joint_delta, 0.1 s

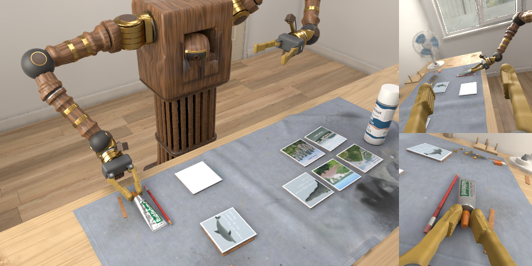R joints 85 86 48 110 -56 35 141, 463 -460 21, 94 5 -34, 5 -100 0, 12. L joints 143 40 18 121 63 -51 36, 414 84 303, 11 -99 -7, -99 -11 2, 100. Torso joints 323. Camera 1143 -693 731, -67 46 -58, 57 82 0

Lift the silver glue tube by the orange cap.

R511519505516512484478488 L500500500500500500500500
